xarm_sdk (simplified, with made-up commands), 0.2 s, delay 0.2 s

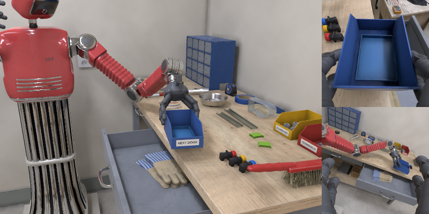R 404 -59 613, -7 95 -29, 93 17 33, 126, tips 18 -74 147, 18 74 147, -18 74 147, -18 -74 147. L 681 518 259, 75 -12 -65, -16 -99 0, 100, tips 18 59 148, 18 -57 147, -18 -57 147, -18 58 147. Camera 1589 171 633, -91 27 -32, 29 96 0
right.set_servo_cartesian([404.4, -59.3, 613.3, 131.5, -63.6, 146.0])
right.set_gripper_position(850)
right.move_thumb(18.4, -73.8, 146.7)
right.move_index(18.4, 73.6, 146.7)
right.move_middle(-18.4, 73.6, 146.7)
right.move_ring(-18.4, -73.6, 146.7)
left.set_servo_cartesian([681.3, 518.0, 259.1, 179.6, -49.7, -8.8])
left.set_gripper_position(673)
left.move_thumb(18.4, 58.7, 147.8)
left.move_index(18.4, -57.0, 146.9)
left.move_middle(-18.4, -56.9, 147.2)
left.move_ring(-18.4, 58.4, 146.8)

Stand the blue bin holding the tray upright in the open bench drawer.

right.set_servo_cartesian([403.9, -59.4, 613.5, 131.4, -63.6, 146.1])
left.set_servo_cartesian([739.9, 438.9, 258.6, 179.9, -49.9, -3.9])
left.set_gripper_position(574)
left.move_thumb(18.4, 45.9, 148.9)
left.move_index(18.4, -32.4, 147.7)
left.move_middle(-18.4, -33.3, 148.0)
left.move_ring(-18.4, 30.8, 147.4)
